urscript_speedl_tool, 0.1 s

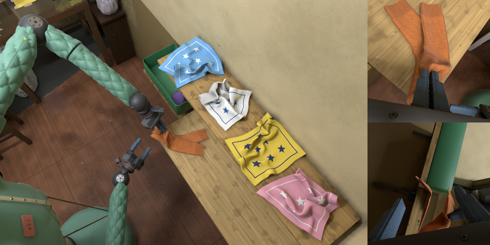R -234 1304 498, 49 0 87, -43 -87 25, 80. L -120 1208 546, 50 82 -28, -49 0 -87, 3. Base. Camera 2079, -2 90 43, 100 2 0

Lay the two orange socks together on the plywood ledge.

speedl(in_tool([0.000, 0.000, 0.000, 0.00, 0.00, 0.00]), a=5) # right
rq_move(70) # right
speedl(in_tool([-0.063, 0.009, -0.024, 0.00, 0.00, 0.00]), a=5) # left
rq_move(255) # left
set_base([0.000, 0.000, 0.00])
